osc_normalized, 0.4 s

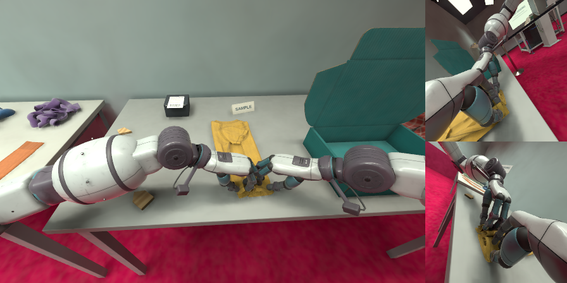R 542 -209 26, 19 28 -94, 54 77 34, 14, tips 21 41 153, 31 76 154, 6 76 154. L 532 -124 37, 2 -32 -95, -3 95 -32, 14, tips 22 -40 153, 30 -75 155, 6 -74 154. Base. Head -5 42. Camera 247 -7 490, 74 -7 -67, -9 -100 0

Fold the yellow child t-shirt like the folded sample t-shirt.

[0.000, 0.001, -0.002, 0.000, 0.000, 0.000, 0.62, 0.000, 0.000, 0.000, -0.003, -0.013, 0.003, 0.000, 0.000, 0.000, -0.001, 0.030, -0.010, 0.000, 0.000, 0.000, 1.00, -0.005, -0.037, 0.001, 0.000, 0.047, 0.000, -0.005, 0.052, 0.004, 0.000, 0.000, 0.000, 0.000, 0.000]
